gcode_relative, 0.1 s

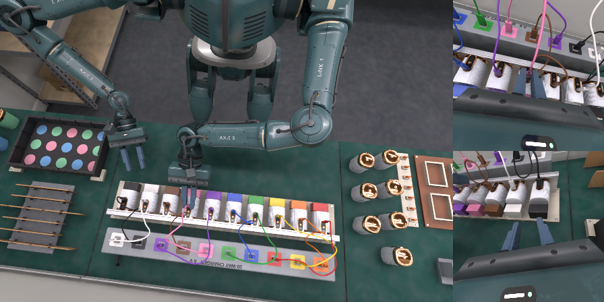R 418 -265 61, 81 26 -53, 30 -95 0, 34. L 521 -65 99, 78 1 -62, 1 -100 0, 11. Base. Camera 606 63 825, -34 -5 -94, -13 99 -1

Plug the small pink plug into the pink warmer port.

T2 G91 G1 X-0.4 Y-0.7 Z-1.6 A0.0 B0.0 C0.0 S0.0
